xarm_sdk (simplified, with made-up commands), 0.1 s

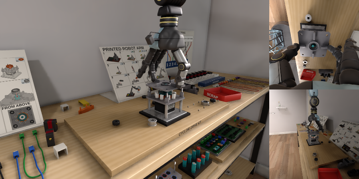R 496 313 159, 3 0 -100, 99 11 3, 94, tips 0 -61 176, 30 108 171, 0 56 178, -30 97 176. Camera 73 726 293, 80 -53 -29, -55 -83 -1
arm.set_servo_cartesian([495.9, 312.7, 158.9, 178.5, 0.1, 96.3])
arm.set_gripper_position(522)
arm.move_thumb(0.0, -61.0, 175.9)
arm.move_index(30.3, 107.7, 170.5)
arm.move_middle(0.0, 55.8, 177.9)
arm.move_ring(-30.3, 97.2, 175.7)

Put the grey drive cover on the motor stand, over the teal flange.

arm.set_servo_cartesian([493.7, 312.9, 157.8, 178.5, 0.1, 95.8])
arm.set_gripper_position(442)
arm.move_thumb(0.0, -38.4, 174.8)
arm.move_index(30.3, 108.5, 170.2)
arm.move_middle(0.0, 23.1, 173.8)
arm.move_ring(-30.3, 96.8, 175.9)
